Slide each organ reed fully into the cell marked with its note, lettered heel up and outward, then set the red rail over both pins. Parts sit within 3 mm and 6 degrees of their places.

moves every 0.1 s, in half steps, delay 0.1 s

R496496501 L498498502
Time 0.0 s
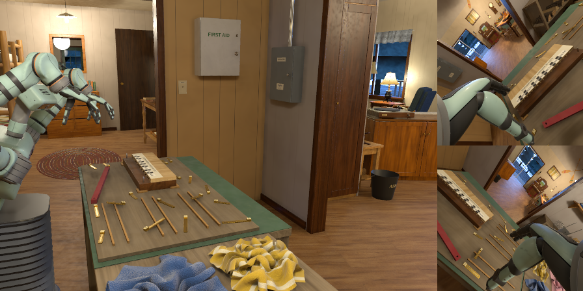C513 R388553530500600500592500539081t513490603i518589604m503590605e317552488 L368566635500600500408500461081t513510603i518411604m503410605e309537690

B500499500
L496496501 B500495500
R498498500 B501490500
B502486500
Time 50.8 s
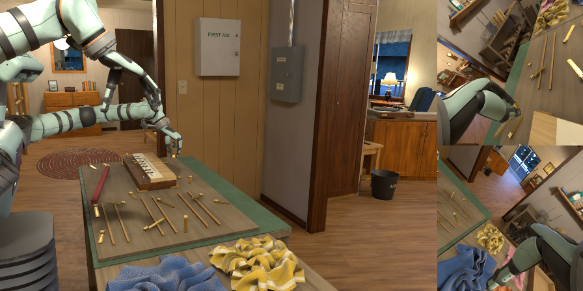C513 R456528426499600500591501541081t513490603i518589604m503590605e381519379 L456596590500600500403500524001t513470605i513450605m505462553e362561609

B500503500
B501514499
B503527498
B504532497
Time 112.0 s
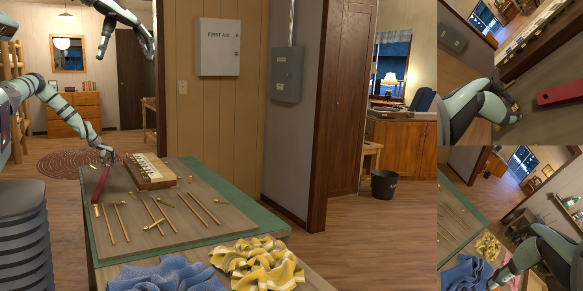C513 R451503437500600500592500540081t513490603i518589604m503590605e375491390 L367627658500600500423500436010t513477605i513444605m505464562e302528627

hold
hold
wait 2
L500496498
hold
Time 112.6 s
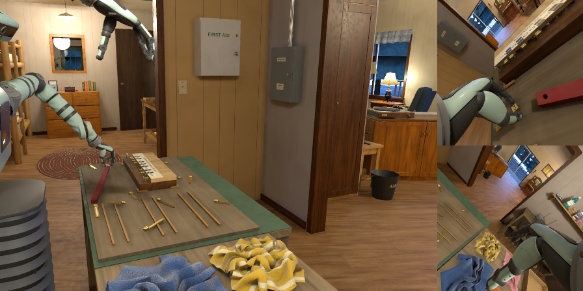C513 R451503437500600500592500540081t513490603i518589604m503590605e375491390 L367627657500600500423500436010t513477605i513444605m506464562e302528627

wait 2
L500500500t500494500i500505500
L500502500
Li500506500
L498498498t500495500i501506500
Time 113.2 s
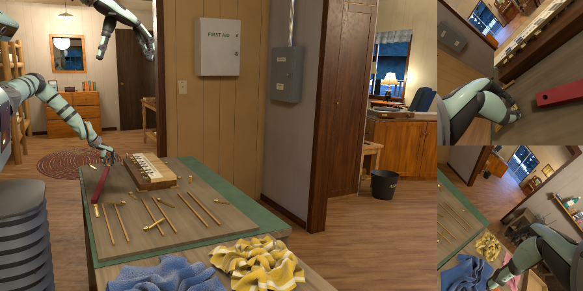C513 R451503437500600500592500540081t513490603i518589604m503590605e375491390 L367627657500600500423500436005t513474605i513447606m505464562e302529627

Lt500495500i501507500
L498496498500502500500t500498499i501505499
L499482496500504500500t500496498i501507497
L503464490500508498500t501495498m500500498
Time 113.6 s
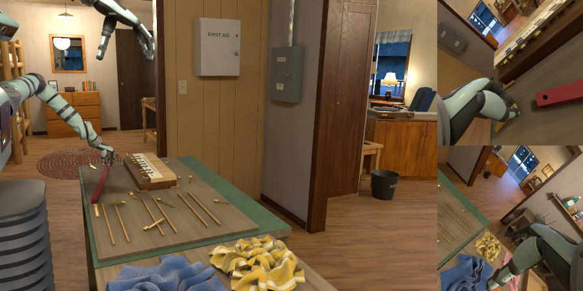C513 R451503437500600500592500540081t513490603i518589604m503590605e375491390 L367626657500600500423500437002t513471605i513450606m505464562e301528626

L512440476500520498500t501492498i501507498m500500497
L521424459498536500500i501506499
L529424446498548502500m500500497e481468489
L536432439498556500500e483480491
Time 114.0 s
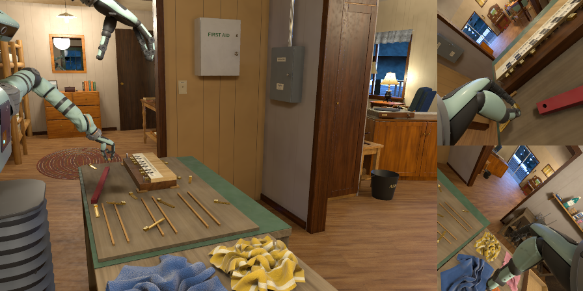C513 R451503437500600500592500540081t513490603i518589604m503590605e375491390 L370616653500600500414500449001t513471605i513450606m506463559e298522625

L541450431498562500500e496498499
L544470426496568499500e514504504
L544484422496572499500
L547490420496572497500
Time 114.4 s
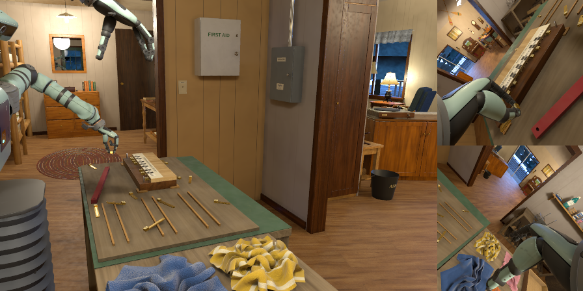C513 R451503437500600500592500540081t513490603i518589604m503590605e375490390 L378605638499600499400499492001t513470605i513450606m506463558e297520624

L547496420496572499500
L544500422496572501500
L542504422496570501500
L544510422498568500500
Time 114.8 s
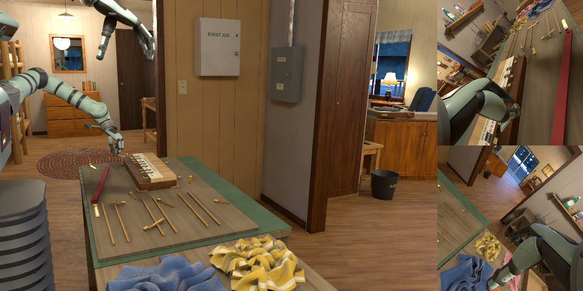C513 R451503437500600500592500540081t513490603i518589604m503590605e375490390 L389605620498600497414499551001t513470605i513450606m506463558e311525627

L544522426498568500500
L539532429498564502500e583558497
L529538442498552502500e564562494
L518538460500536500500e544556493
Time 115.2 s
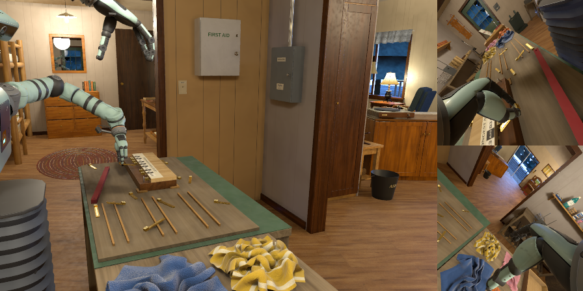C513 R452503437500600500592500540081t513490603i518589604m503590605e375490390 L399611604495600497448500586001t513470605i513450606m506463558e328537626

L506532477500518500500
L498524490500506500500
L496512497
hold
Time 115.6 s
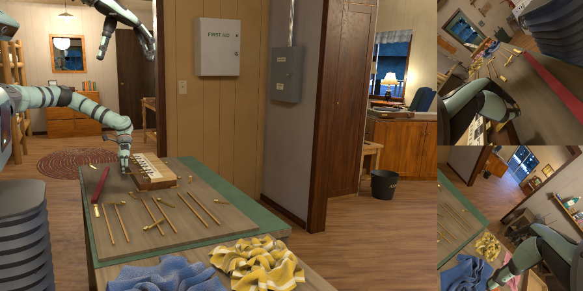C513 R452503437500600500592500540081t513490603i518589604m503590605e375491390 L401617600494600497460500592001t513470605i513450606m506463558e331542626

hold
L503498505500498500500
L509498509
L513498510500498500500
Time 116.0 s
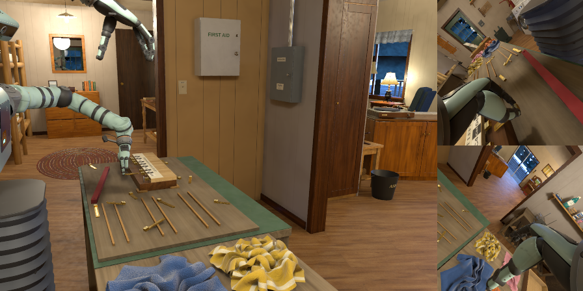C513 R451503437500600500592500540081t513490603i518589604m503590605e375491390 L401618600494600497459500591001t513470605i513450606m506463558e331542626

L517498509
L519496509e515514494
L517496509e509516495
L509498505
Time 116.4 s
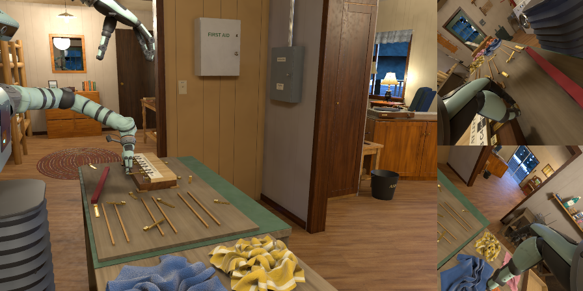C513 R451503437500600500592500540081t513490603i518589604m503590605e375490390 L405618602494600497459500591001t513470605i513450606m506463558e334544625

hold
L498496500
hold
L500498500
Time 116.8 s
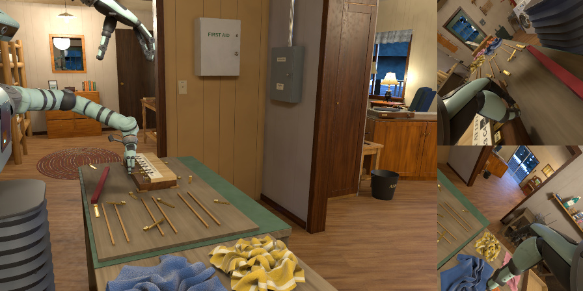C513 R451503437500600500592500540081t513490603i518589604m503590605e375491390 L406618603494600497459500591001t513470605i513450606m506463558e335546624

L509498505
L519498509e515522492
L527498510e518530489
L528498512e520528487
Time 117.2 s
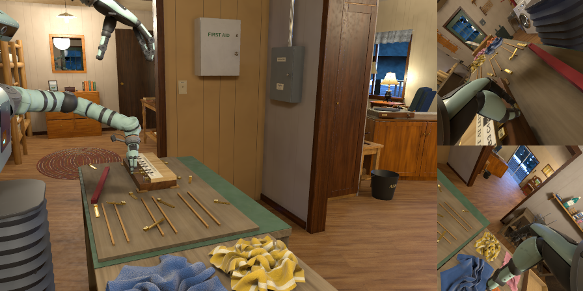C513 R451503437500600500592500540081t513490603i518589604m503590605e375491390 L409618604494600497459500591001t513470605i513450606m506463558e337548623

L523498512502498498500e518520489
L513496506e511514494
hold
L500498500500500500500
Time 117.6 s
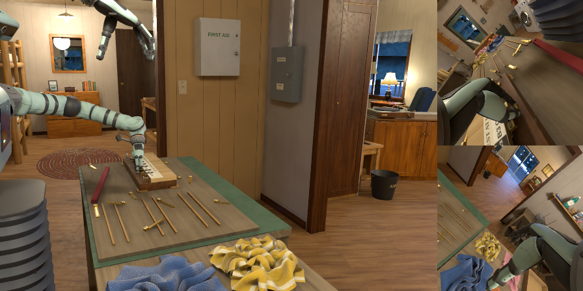C513 R452503437500600500592500540081t513490603i518589604m503590605e375490390 L414618606495600498458500591001t513470605i513450606m506463558e340552621

hold
hold
L498498500t501495499i500506498m500500499
L500498502t500498500i500502500
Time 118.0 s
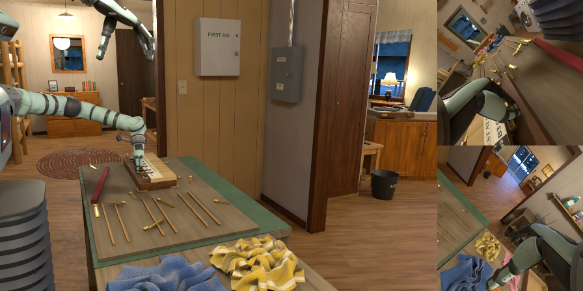C513 R451503437500600500592500540081t513490603i518589604m503590605e375491390 L414618606495600498458500591001t513471605i513450606m506463557e341553621

Lt500501500i500499500m500500501
Lt500501500i500498500m500500501
Lt500502500i500498500
L496498497t500502500i500497500
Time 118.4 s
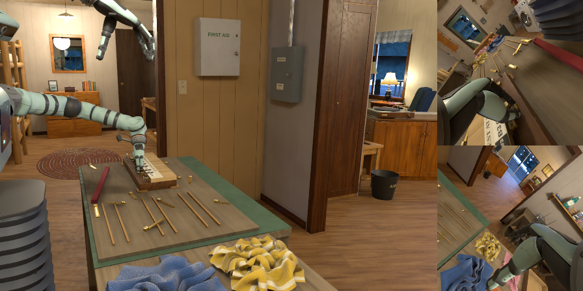C513 R451503437500600500592500540081t513490603i518589604m503590605e375491390 L414618607495600498458500591004t512472605i513449606m506463558e341553621

L489496494t500505499i499494499
L481496493t500507500i499491499m500500502
L476496500t500505500i499493499m500501503
L477496507t500503500i500497500
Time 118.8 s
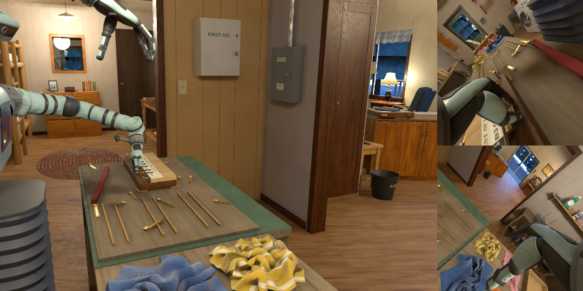C513 R452503437500600500592500540081t513490603i518589604m503590605e375491390 L411618606495600498458500591013t512478605i512441605m506464560e338552623

L488496512i500501500m500500502
L499496518
L512498516m500499501
L521498511
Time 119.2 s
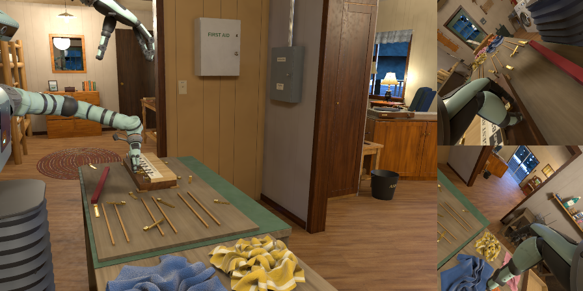C513 R451503437500600500592500540081t513490603i518589604m503590605e375491390 L410618609495600497458500591013t512479605i512442605m506464561e337552623

L517496507
L510496503e511514492
hold
L498496500
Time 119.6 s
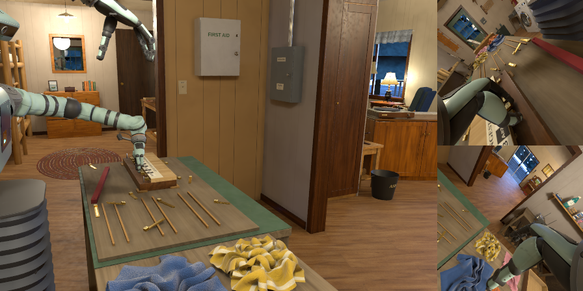C513 R452503437500600500592500540081t513490603i518589604m503590605e375491390 L414618611495600497458500591013t512479605i512442605m506463562e340554621

L497490493
L496480485
L503470464500498498500
L513464441500496498500
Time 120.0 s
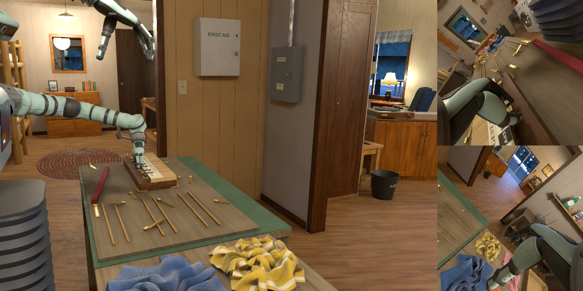C513 R451503437500600500592500540081t513490603i518589604m503590605e375490390 L414616608495600498458500591013t512479605i512442605m506463562e340553621

L523462417503494496500
L530466397503494496500
L533472390501494496500e534486487
L535478390501494496500e541486482
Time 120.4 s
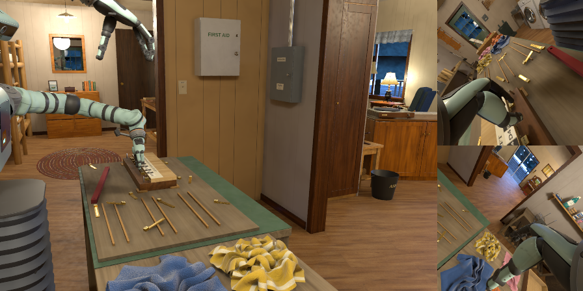C513 R451503437500600500592500540081t513490603i518589604m503590605e375490390 L420609589497600499454499589013t512479605i512442605m506463562e341550621

L535486390501492494500e548492477
L533490388501492494500
L533492388501494494500
L535492388501494494500
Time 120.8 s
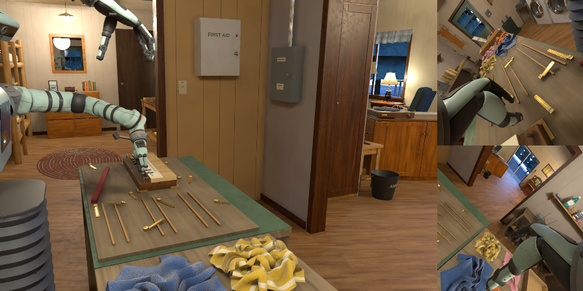C513 R452503437500600500592500540081t513490603i518589604m503590605e375491390 L428606565500600501449500586013t512479605i512442605m506463562e352547616

L533494388503492496500
L533498388503492496500
L535500388503494494500e567490429
L535500388503494494500
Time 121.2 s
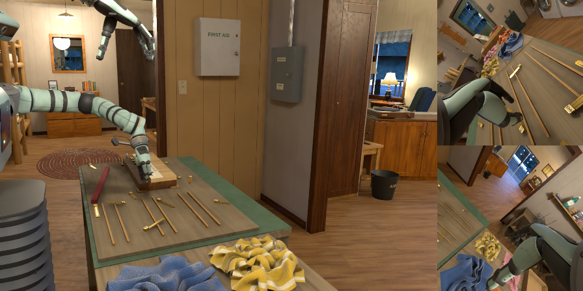C513 R452503437500600500592500540081t513490603i518589604m503590605e375490390 L437606537503600503444499583013t512479605i512442605m506463562e370545601

L535502390501492494500
L533506390501492494500
L532516394503492494500
L532528396503492494500
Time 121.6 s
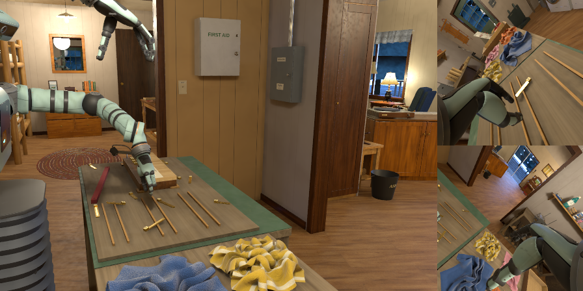C513 R452503437500600500592500540081t513490603i518589604m503590605e375490390 L444608515506600505440499580013t512479605i512442605m506463562e379545587

L532538400503494494500
L531544406503494494500
L524540423
L517530442501496496500e503518417
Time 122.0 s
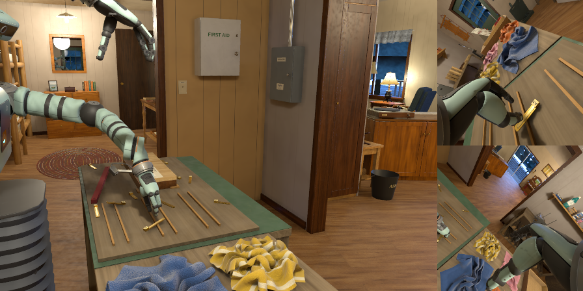C513 R452503437500600500592500540081t513490603i518589604m503590605e375490390 L452617493508599507437499578013t512479605i512442605m506463562e386551563

L508516471e502502450
L501502494500498498500e501500482
hold
hold
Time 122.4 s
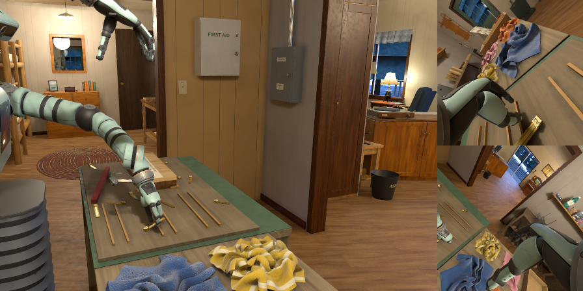C513 R452503437500600500592500540081t513490603i518589604m503590605e375490390 L454620487509599508436500577013t512479605i512442605m506463562e386553552

hold
hold
hold
L497498504
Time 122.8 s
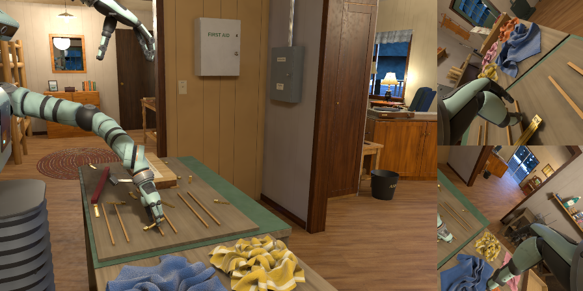C513 R452503437500600500592500540081t513490603i518589604m503590605e375490390 L454620487509599508436500576013t512479605i512442605m506463562e386553552

hold
hold
L496496501
hold
L489498504498496502500t500498500i500503500
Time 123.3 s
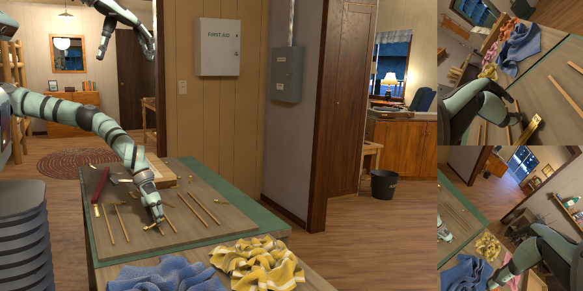C513 R452503437500600500592500540081t513490603i518589604m503590605e375490390 L454620488509599508436500576013t512479605i512442605m506463562e386553552

L474504512493488507500t501495499i501505499m500500499
L463512517488482510500t500498500i500502500m500500501
L465518517488482512500
L474520514493488509500t500501500
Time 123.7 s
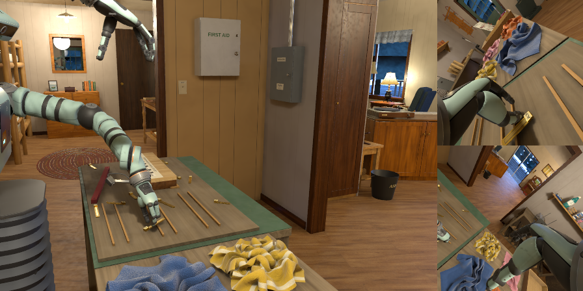C513 R452503437500600500592500540081t513490603i518589604m503590605e375490390 L449622489504600504430500571009t513476604i513445605m506463561e386553557

L487518508
L494512501
hold
hold
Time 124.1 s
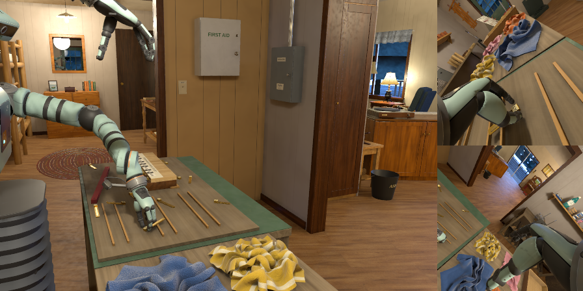C513 R452503437500600500592500540081t513490603i518589604m503590605e375490390 L446626491500600501426500567010t513476604i513444605m506463563e386555560

L498496502498500500500
hold
hold
L496500499t500496500i501505500
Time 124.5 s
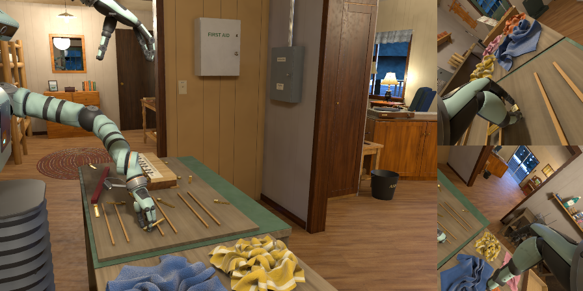C513 R452503437500600500592500540081t513490603i518589604m503590605e375490390 L446626491500600500426500567010t513477604i513444605m506463563e386555560

L496502499
Lt500496500i500506500
Lt500496500i500506500
Li501506500
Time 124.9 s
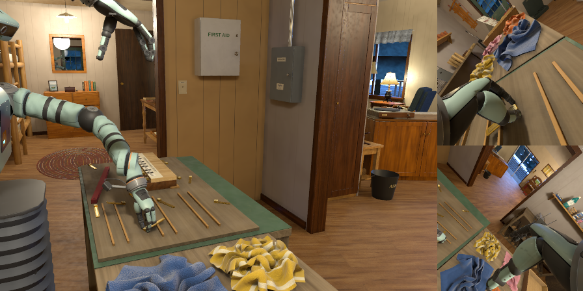C513 R452503437500600500592500540081t513490603i518589604m503590605e375490390 L446627491500600500426500567004t513473604i513449606m506463563e385556560

Lt500496500i501507499
Lt500498499i501506498m500500499
L498496502t500496498i501507497m500500497
L495482503t501495498
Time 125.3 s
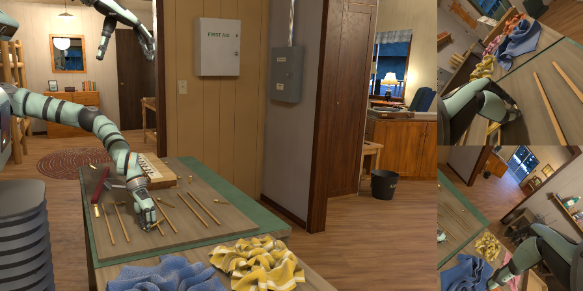C513 R452503437500600500592500540081t513490603i518589604m503590605e375490390 L446627491500600500426500567002t513472605i513451606m506463563e385556560

L495464507t501492498i501507498m500500497
L489442519500502502500i501506499m500500497
L482424536
L476414553498504502500e494438568
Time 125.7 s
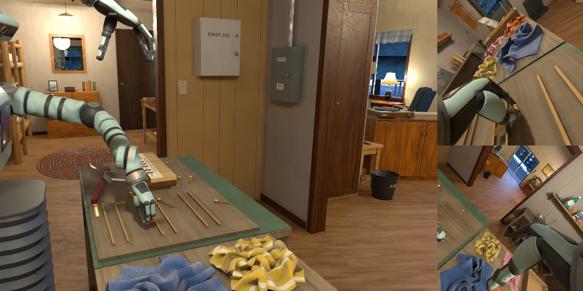C513 R452503437500600500592500540081t513490603i518589604m503590605e375490390 L445618494500600500426500568002t513472604i513451606m506463558e386548567

L470410566495508503500t500494499i501508498m500500498e484436580
L461424581495508505500
L457446593497510506500
L454468604497510506500
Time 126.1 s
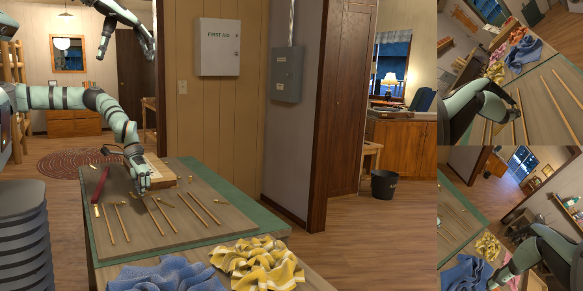C513 R452503437500600500592500540081t513490603i518589604m503590605e375491390 L439603507498600497429501571002t513472605i513452606m506463557e382538582

L451484610495510505500
L450492614495512505500
L450496616497512508500
L448496615497512508500
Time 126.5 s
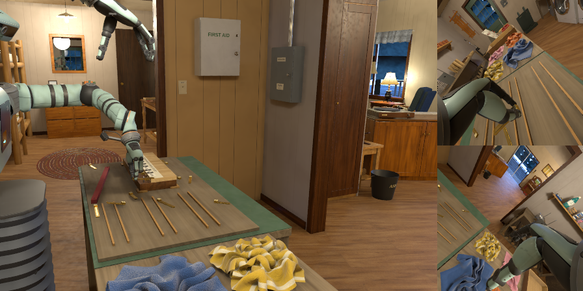C513 R452503437500600500592500540081t513490603i518589604m503590605e375491390 L428599533495600494436501577002t512472605i513452606m506463556e365539607

L448496613497512508500
L450498614497512506500
L450500616497512506500t502493498i501506498e424506545
L450500616497512508500e427502537
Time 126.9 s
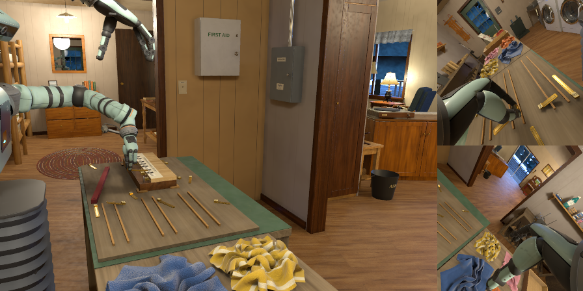C513 R452503437500600500592500540081t513490603i518589604m503590605e375491390 L417598557490599493443500582002t512472605i513452606m506463556e347541619

L450502616497512508500e437502529
L450504614497512508500e442502523
L450502614497512508500e447500518
L450510612497512506500e455504513
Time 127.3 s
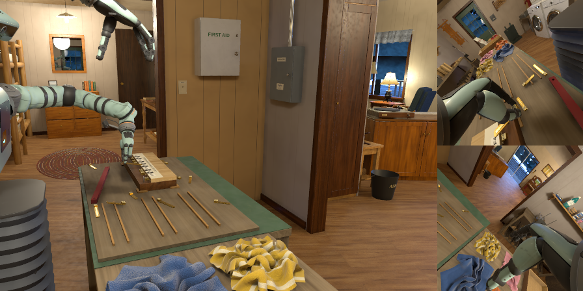C513 R451503437500600500592500540081t513490603i518589604m503590605e375491390 L407599582484598491450500587002t513472605i513451606m506463556e334541625

L453520608497510506500e471508508
L456538601497510506500
L458554589499510506500
L466562566
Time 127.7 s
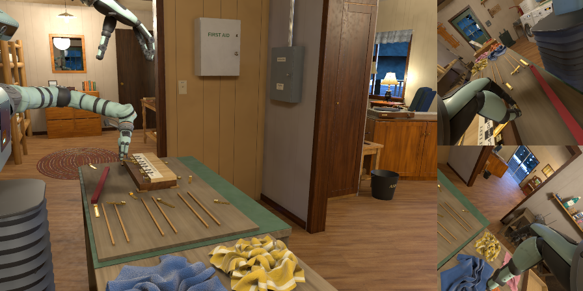C513 R451503437500600500592500540081t513490603i518589604m503590605e375490390 L397606605480597489457501590002t513472605i513451606m506463556e329545626

L475558545499504504500e501542496
L482544524e503538496
L491528507502502500500
L496512499
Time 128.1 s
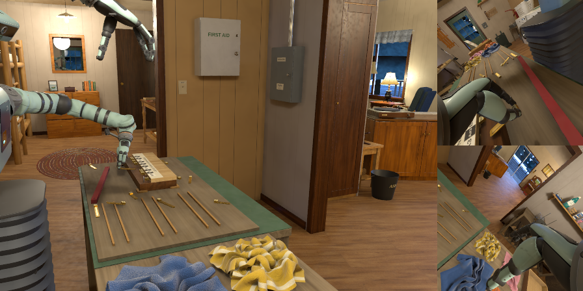C513 R452503437500600500592500540081t513490603i518589604m503590605e375491390 L393616613478597489459501591002t513472605i513451606m506463556e329551625

hold
hold
hold
L498498500
